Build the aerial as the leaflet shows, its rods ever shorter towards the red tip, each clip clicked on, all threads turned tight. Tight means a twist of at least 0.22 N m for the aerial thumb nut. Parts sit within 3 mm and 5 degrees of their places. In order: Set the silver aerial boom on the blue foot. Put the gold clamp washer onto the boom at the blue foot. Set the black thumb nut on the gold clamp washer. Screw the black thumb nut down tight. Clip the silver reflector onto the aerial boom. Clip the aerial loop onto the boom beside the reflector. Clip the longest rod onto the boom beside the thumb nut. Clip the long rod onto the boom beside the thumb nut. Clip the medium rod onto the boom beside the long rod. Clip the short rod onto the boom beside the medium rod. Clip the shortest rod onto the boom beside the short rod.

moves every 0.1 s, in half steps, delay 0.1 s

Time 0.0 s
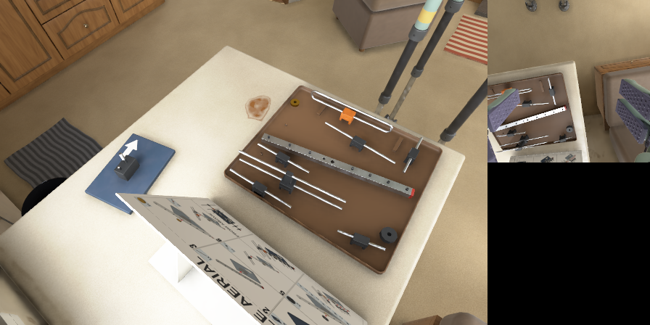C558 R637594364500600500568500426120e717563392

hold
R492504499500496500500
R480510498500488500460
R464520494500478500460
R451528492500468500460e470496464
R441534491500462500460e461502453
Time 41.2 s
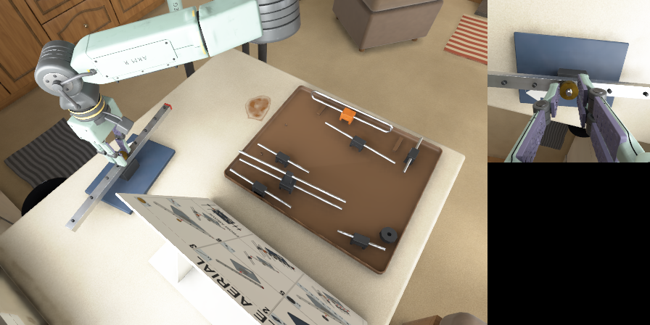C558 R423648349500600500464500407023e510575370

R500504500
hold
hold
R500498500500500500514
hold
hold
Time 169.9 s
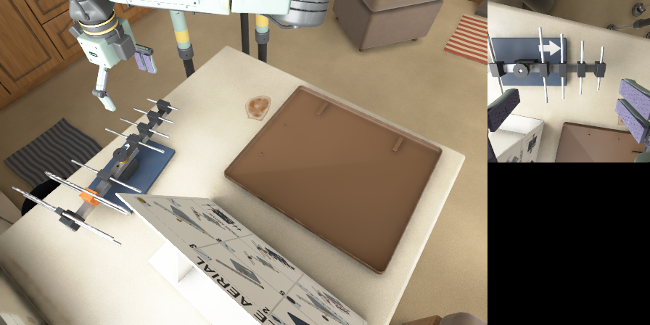C558 R434621373500600499544501590120e523573376

done
